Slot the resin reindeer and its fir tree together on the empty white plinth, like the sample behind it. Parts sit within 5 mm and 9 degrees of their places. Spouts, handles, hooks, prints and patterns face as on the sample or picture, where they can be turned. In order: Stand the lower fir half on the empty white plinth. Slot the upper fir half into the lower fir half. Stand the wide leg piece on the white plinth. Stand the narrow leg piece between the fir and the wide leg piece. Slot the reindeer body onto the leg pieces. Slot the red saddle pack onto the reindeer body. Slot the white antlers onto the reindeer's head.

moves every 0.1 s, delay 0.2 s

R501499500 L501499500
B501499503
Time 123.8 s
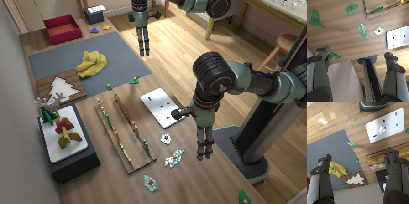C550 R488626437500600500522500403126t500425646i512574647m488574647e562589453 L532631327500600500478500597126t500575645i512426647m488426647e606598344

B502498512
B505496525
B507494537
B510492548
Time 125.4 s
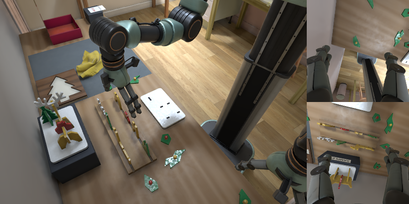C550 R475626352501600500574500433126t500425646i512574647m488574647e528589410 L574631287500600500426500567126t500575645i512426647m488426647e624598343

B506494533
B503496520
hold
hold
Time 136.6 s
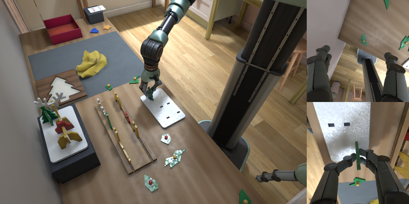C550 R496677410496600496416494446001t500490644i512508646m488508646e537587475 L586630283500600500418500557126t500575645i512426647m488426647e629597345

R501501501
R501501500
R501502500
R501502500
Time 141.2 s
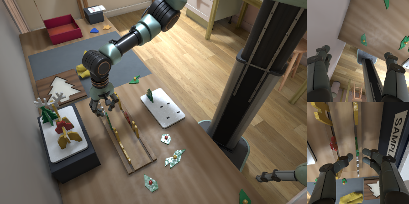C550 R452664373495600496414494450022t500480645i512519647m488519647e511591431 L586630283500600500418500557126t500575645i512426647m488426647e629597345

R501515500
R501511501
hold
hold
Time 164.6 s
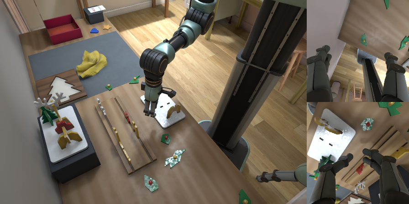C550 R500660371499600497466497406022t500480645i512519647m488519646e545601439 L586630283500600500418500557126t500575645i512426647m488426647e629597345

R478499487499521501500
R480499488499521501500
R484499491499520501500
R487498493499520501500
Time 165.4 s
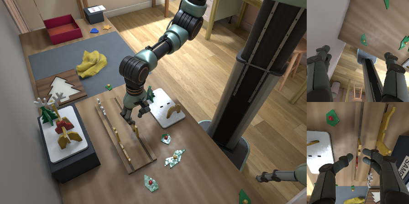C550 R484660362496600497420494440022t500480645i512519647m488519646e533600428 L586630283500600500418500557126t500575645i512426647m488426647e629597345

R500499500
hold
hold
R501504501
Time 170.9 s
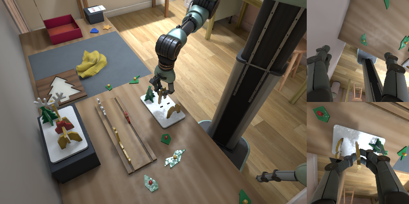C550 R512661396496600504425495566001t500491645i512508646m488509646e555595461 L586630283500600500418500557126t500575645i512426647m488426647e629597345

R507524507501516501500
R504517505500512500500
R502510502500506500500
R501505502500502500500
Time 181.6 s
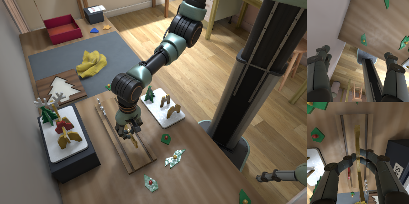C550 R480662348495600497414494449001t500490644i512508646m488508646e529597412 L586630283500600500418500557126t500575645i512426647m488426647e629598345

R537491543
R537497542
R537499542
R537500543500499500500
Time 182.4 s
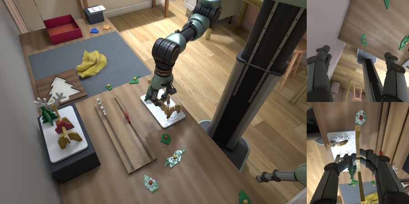C550 R509656382494600496415493447001t500490644i512508646m488508646e555599448 L586631283500600500418500557126t500575645i512426647m488426647e629597345

R518510521
R510509511
R505505505
hold
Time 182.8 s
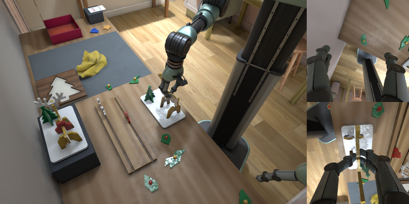C550 R519659393494600496415493447001t500490644i512508646m488508646e565594461 L586630283500600500418500557126t500575645i512426647m488426647e629597345

hold
hold
hold
hold
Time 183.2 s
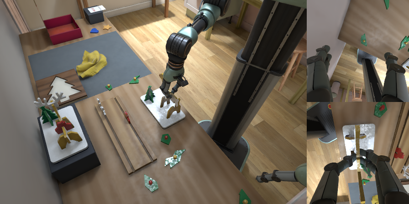C550 R519660394495600496415493447001t500490644i512508646m488508646e567593462 L586630283500600500418500557126t500575645i512426647m488426647e629597345

R500500501
hold
R500500500
hold
hold
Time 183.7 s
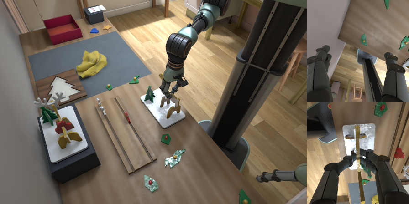C550 R519660394495600496415493447001t500490644i512508646m488508646e566593462 L586631283500600500418500557126t500575645i512426647m488426647e629597345

R501502501499499502500
R502505501499498503500
R502507501
R501507501
R500509500
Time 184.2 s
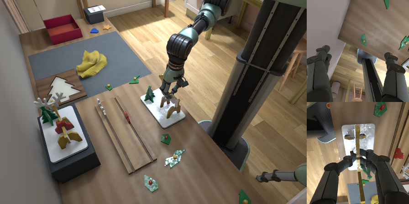C550 R519661394493600496416491446001t500490644i512508646m488508646e568593462 L586630283500600500418500557126t500575645i512426647m488426647e629597345

R501510500
R501510501
R501508501
R501508501
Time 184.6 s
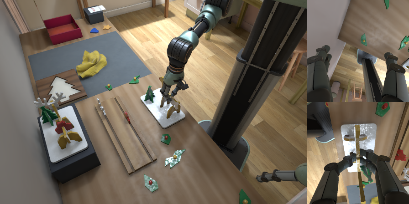C550 R519665394492600496417491446001t500490644i512508646m488508646e568593461 L586630283500600500418500557126t500575645i512426647m488426647e629597345

R501508501
R501508501
R501509501
R501510501500500500500
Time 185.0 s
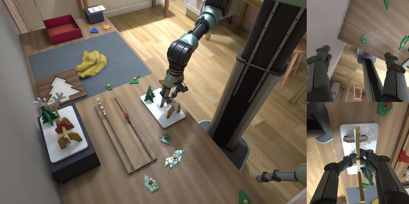C550 R519668393492600495417491446000t500490644i512508646m488508646e568593460 L586630283500600500418500557126t500575645i512426647m488426647e629597345

R501512502
hold
hold
R501511501
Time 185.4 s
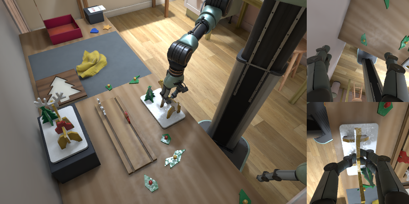C550 R519669394491599494417489446000t500491644i512508645m488508646e568593461 L586630283500600500418500557126t500575645i512426647m488426647e629597345

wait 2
R501508501
R500504500
R500501499
R499499499
R500499499
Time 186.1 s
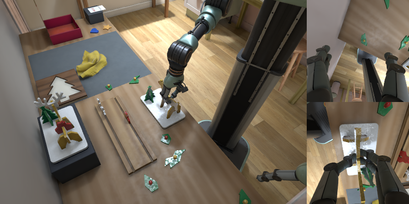C550 R519669394492599494417490446000t500491644i512508645m488508646e568593461 L586630283500600500418500557126t500575645i512426647m488426647e629597345

hold
hold
hold
R499500501501500501500
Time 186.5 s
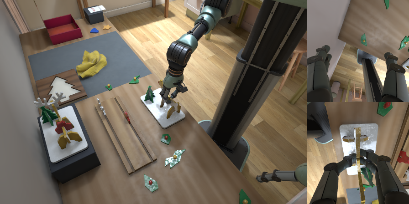C550 R519669393492600495416491446000t500490644i512508645m488508646e568593460 L586630283500600500418500557126t500575645i512426647m488426647e629597345

R499500502
R501501501504500504500
R503503499507500507500
R504505499507500506500
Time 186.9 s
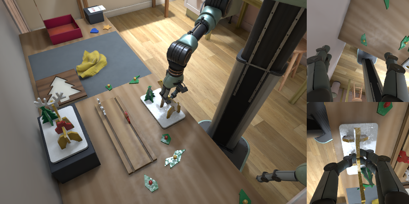C550 R519669393492600495417491446000t500490644i512508645m488508646e568593460 L586630283500600500418500557126t500575645i512426647m488426647e629597345

R503508500
R502511502
R501512503501501499500
R501512502
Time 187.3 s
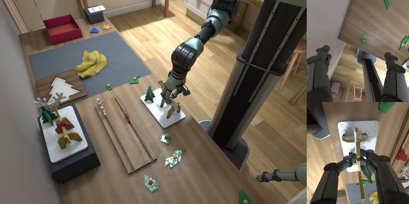C550 R519669393485599502417488445000t500491644i512508645m488508647e574594454 L586630283500600500418500557126t500575645i512426647m488426647e629597345

R501512502
hold
hold
R501509501
R501506501
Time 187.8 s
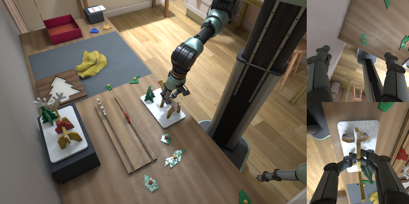C550 R519669393485599502417488446000t500491643i512508645m488508646e573594455 L586630283500600500418500557126t500575645i512426647m488426647e629597345

R500505501
R499504502
R498504503
R498504504
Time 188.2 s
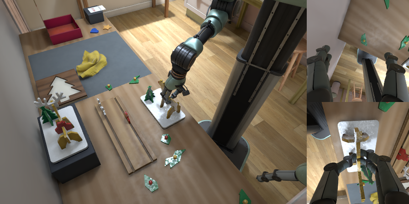C550 R519669393486599502417489446000t500491644i512508645m488508647e573594455 L586630283500600500418500557126t500575645i512426647m488426647e629597345

hold
hold
hold
R499504504
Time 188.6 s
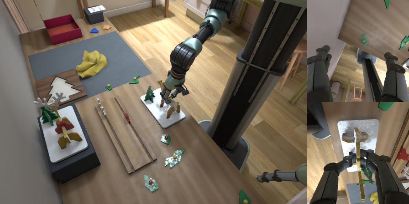C550 R519669394486599502417489446000t500491644i512508645m488508647e572594456 L586630283500600500418500557126t500575645i512426647m488426647e629597345

R498504504
R498504504
hold
hold
hold
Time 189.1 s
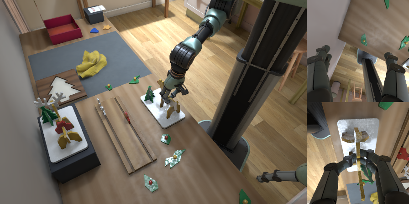C550 R518669394486599502417489446000t500491644i512508645m488508647e572594456 L586630283500600500418500557126t500575645i512426647m488426647e629597345

R499504503
R499504504
hold
R499503503
hold
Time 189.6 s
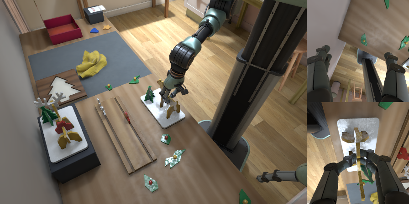C550 R518669395486599502417489446000t500491644i512508645m488508647e571594457 L586630283500600500418500557126t500575645i512426647m488426647e629597345

hold
R500500502500500501500
hold
hold
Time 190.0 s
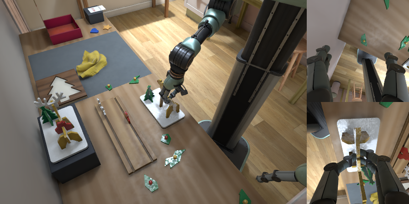C550 R518670395486599503417490446001t500491644i512508646m488508647e571594457 L586630283500600500418500557126t500575645i512426647m488426647e629597345

R502499500500500501500
R503498499501500502500
R504497498501501502500
R504497497501501502500
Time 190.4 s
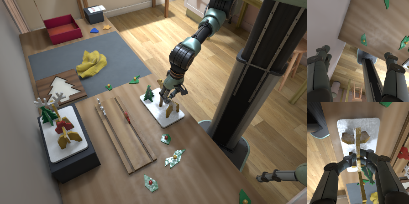C550 R518670395485599503417489446001t500491644i512508646m488508647e572594457 L586630283500600500418500557126t500575645i512426647m488426647e629597345

R504500498500501502500
R503502499500500502500
R502504500m500480489
R501504500
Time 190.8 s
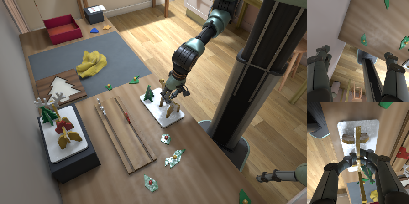C550 R519670394482598504416487447001t500491644i512508646m488508646e576593454 L586630283500600500418500557126t500575645i512426647m488426647e629597345

R501505500
R501505500
hold
hold
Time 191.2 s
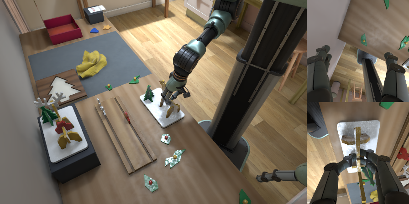C550 R519671394482598504417486446000t500491644i512508646m488508646e576593453 L586630283500600500418500557126t500575645i512426647m488426647e629597345

hold
R501501500t500518490i500484492m500485493
R501500500t500506497i500494498m500495498
Rt500499500i500501500m500501500
Rt500498500i500502500m500502500
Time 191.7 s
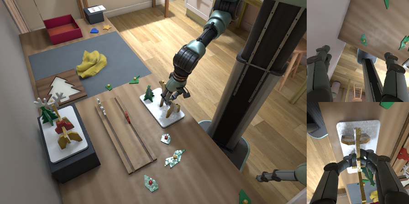C550 R519671394481598504417486446001t500490644i512508646m488508646e576593453 L586630283500600500418500557126t500575645i512426647m488426647e629597345

Rt500497500i500503500m500503500
Rt500496500i500504500m500504500
Rt500492501i500509501m500509500
Rt500494501i500507501m500507500
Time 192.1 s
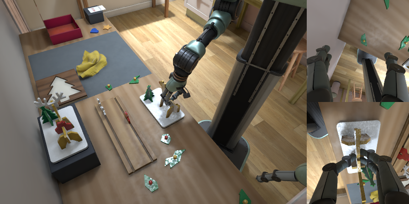C550 R519672394482598504417487446007t500487644i512511646m488511647e576594453 L586630283500600500418500557126t500575645i512426647m488426647e629597345

hold
Ri500502500
R501498501
R501492501t500499500
R500485501
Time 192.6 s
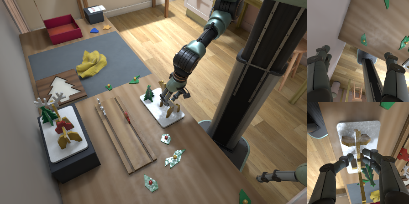C550 R519672394482598504417486446020t500481645i512518647m488519647e576594453 L586630283500600500418500557126t500575645i512426647m488426647e629597345

R499477500
R497473499
R490478497500500499500
R480488495499500498500
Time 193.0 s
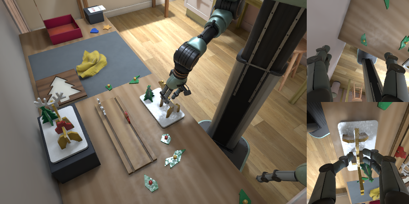C550 R519666394482598504417486446021t500480645i512519647m488519647e577593453 L586630283500600500418500557126t500575645i512426647m488426647e629597345

R467496491498501498500
R457499488498501497500
R450500486498501496500
R447499485497501495500
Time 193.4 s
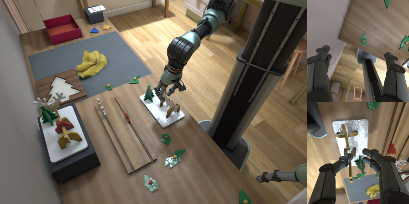C550 R512660391483599502416487447021t500480645i512519647m488519647e567596455 L586631283500600500418500557126t500575645i512426647m488426647e629597345

R447499486497501495500
R449499486497501496500
R453498486498501497500
R461498488498501497500
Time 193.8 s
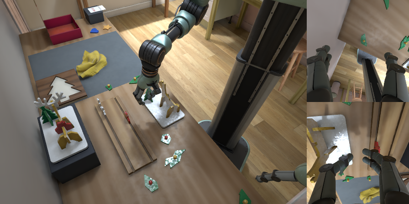C550 R491661385490599500415491448021t500480645i512519647m488519647e539597453 L586630283500600500418500557126t500575645i512426647m488426647e629597345

R471498492
R483499496499500499500
R493499498
hold
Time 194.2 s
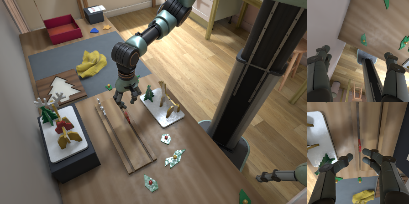C550 R473660380494600497414494450022t500480645i512519647m488519647e523595447 L586630283500600500418500557126t500575645i512426647m488426647e629597345

hold
hold
hold
hold
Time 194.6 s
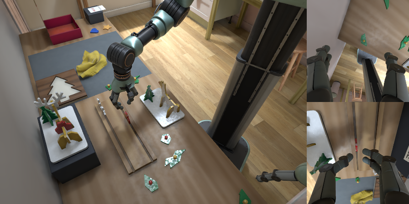C550 R471660380495600497414494450022t500480645i512519647m488519647e521595446 L586630283500600500418500557126t500575645i512426647m488426647e629597345

R502500500
hold
hold
hold
R501504501
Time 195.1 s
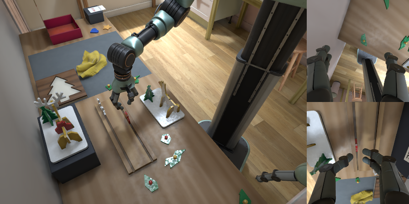C550 R472661379495600497414494450022t500480645i512519647m488519647e522595445 L586630283500600500418500557126t500575645i512426647m488426647e629597345

R501511501
R501521501
R501529500
R501530500
R501526500
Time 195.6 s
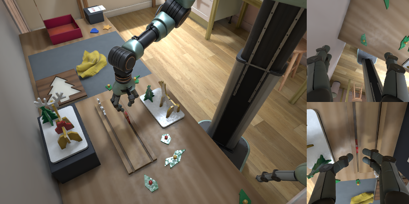C550 R472665379495600497414494450022t500480645i512519647m488519647e523595444 L586630283500600500418500557126t500575645i512426647m488426647e629597345

R501518501
R501512501
R501505501
hold
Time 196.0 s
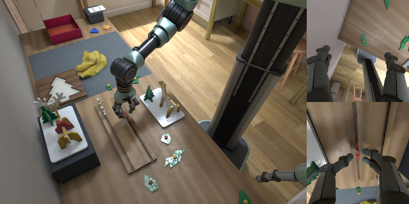C550 R472677379495600497414494450022t500480645i512519647m488519647e525597440 L586630283500600500418500557126t500575645i512426647m488426647e629597345

hold
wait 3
R500498501
hold
hold
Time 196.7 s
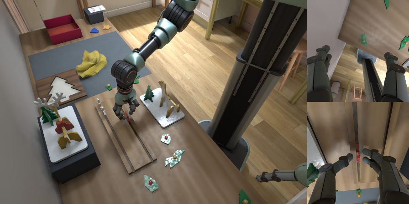C550 R472678380495600497414494450022t500480645i512519647m488519647e525597440 L586630283500600500418500557126t500575645i512426647m488426647e629597345

R501499500
hold
Rt500503500i500496500m500495500
Rt500504500i500495500m500494500
Rt500504500i500495500
Rt500504501i500495500m500494500
Rt500504501i500495500m500494500
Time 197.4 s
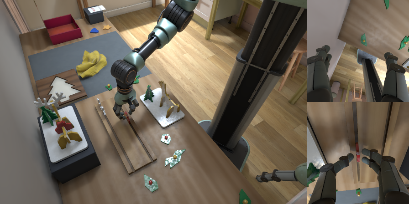C550 R472678380495600497414494450017t500482645i512516647m488516647e525597440 L586630283500600500418500557126t500575645i512426647m488426647e629597345

Rt500505500i500495500m500494500
Rt500506500i500495500m500494500
Rt500506500i500495500m500497500
Rt500502499i500499499m500498499
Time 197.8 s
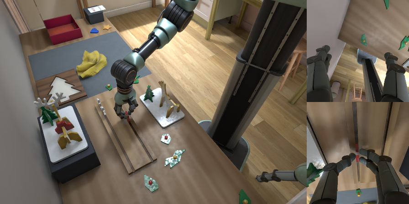C550 R472678380495600497414494450006t500487646i512511647m488509647e525597440 L586630283500600500418500557126t500575645i512426647m488426647e629597345

Rt500511494i500492496m500490495
Rt500520488i500484492m500482491
Rt500527484i500479489m500477488
hold
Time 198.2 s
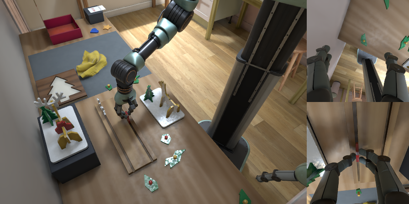C550 R472678380495600497414494450003t500489646i512509647m488508647e525597440 L586630283500600500418500557126t500575645i512426647m488426647e629597345

Rt500525485
hold
hold
R502492501500504500500
R504484502500509500500
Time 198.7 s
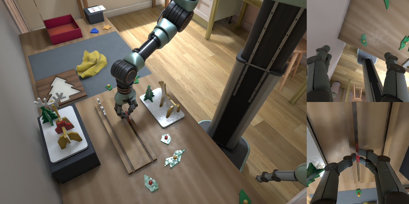C550 R472678379495600497414494450001t500490645i512508646m488508647e525597440 L586630283500600500418500557126t500575645i512426647m488426647e629597345

R508470503500514499500
R512458504500517499500
R515450504500519499500
R519452505500520500500
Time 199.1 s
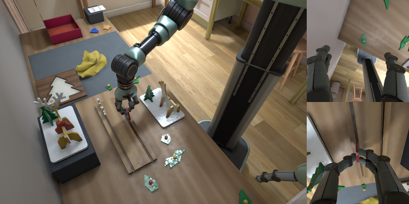C550 R473670380495600497408494462001t500490645i512508646m488508647e525597443 L586630283500600500418500557126t500575645i512426647m488426647e629597345

R523462506500520499500
R525474507500519499500
R527486508501519499500
R529495508501519500500
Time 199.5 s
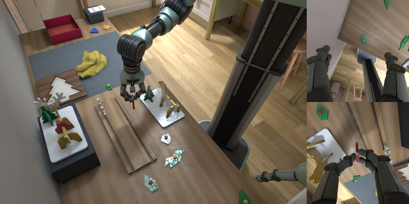C550 R481652382495600499401495489001t500490645i512508646m488508647e525595451 L586630283500600500418500557126t500575645i512426647m488426647e629597345

R530499508500519500500
R530500509500520500500
R530499509500520500500
R529499508500519500500
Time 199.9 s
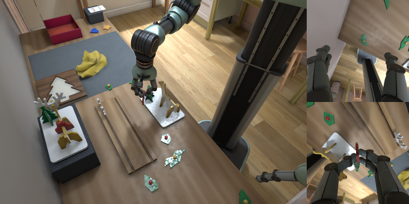C550 R493650385495600501401495516001t500490645i512508646m488508647e533596454 L586630283500600500418500557126t500575645i512426647m488426647e629597345

R529499508500519500500
R528499509501519500500
R528499509501519500500
R527500508500519500500
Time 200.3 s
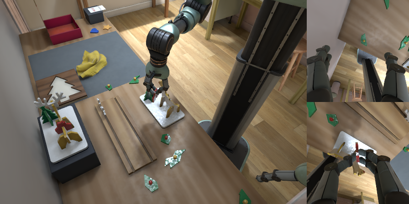C550 R505650389495600502410495543001t500490645i512508646m488508647e545597456 L586630283500600500418500557126t500575645i512426647m488426647e629597345

R524500507500519500500
R521500506500519501500
R517502505501519501500
R513504504500518501500
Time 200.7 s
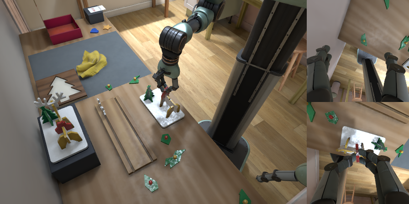C550 R515650391496600504425494566001t500490645i512508646m488508647e559597456 L586630283500600500418500557126t500575645i512426647m488426647e629597345

R509507502500516500500
R506510502500512500500
hold
R501502501500502501500
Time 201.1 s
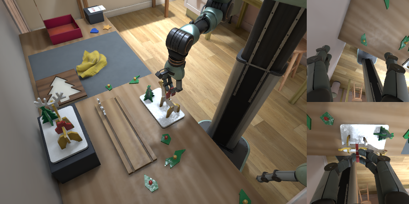C550 R520653393496600505443493582001t500490645i512508646m488508647e568596455 L586630283500600500418500557126t500575645i512426647m488426647e629597345

hold
R501500501500500500500
hold
hold
